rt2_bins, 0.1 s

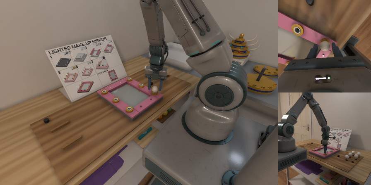R 381 -162 76, 1 0 -100, -88 -48 -1, 48. Base. Camera 19 410 534, 52 -62 -59, -77 -64 0

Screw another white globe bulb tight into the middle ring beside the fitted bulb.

0 128 128 134 128 128 128 143 128 128 128
